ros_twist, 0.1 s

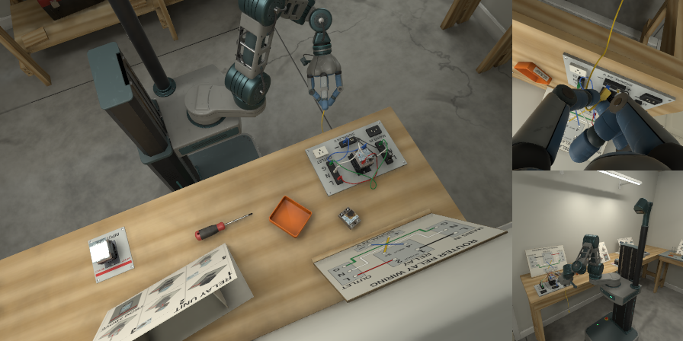R 447 -181 976, -15 -67 -73, 90 -40 18, 1, tips 0 -9 157, -24 0 99, 0 11 156, -127 0 135. Base. Camera 45 -737 1996, 8 38 -92, 93 -37 -7

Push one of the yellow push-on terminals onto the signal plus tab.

twist: {linear: {x: 0.055, y: -0.128, z: -0.033}, angular: {x: -0.44, y: 0.26, z: 0.52}}
gripper: {position: 0.000}
thumb: {thumb_x: 0.000, thumb_y: 0.000, thumb_z: 0.000}
index: {index_x: 0.000, index_y: 0.000, index_z: 0.000}
middle: {middle_x: 0.000, middle_y: 0.000, middle_z: 0.000}
ring: {ring_x: 0.000, ring_y: 0.000, ring_z: 0.000}
cmd_vel: {linear: {x: 0.000, y: 0.000}, angular: {z: 0.00}}
